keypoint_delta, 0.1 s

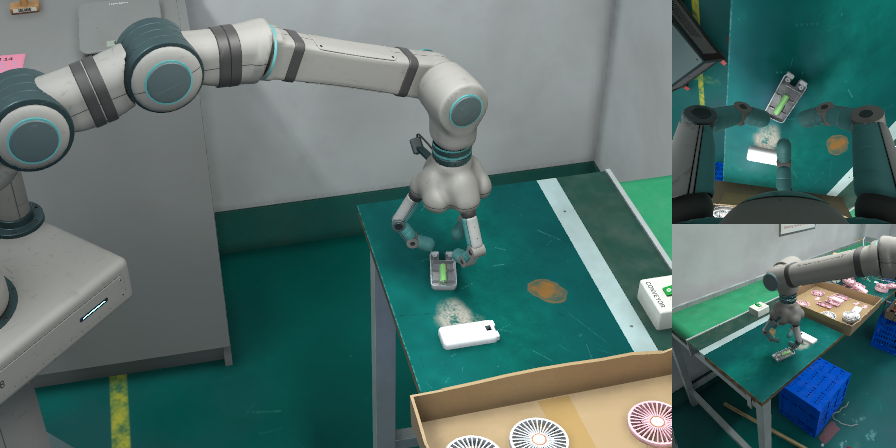R 145 1138 1389, 0 100 0, 100 0 -5, 42, tips 0 -31 161, 26 15 161, -26 15 161. Camera 1201, -2 61 79, 100 3 0

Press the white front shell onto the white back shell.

R500501500495499500504500500t500500500i500500500m500500500
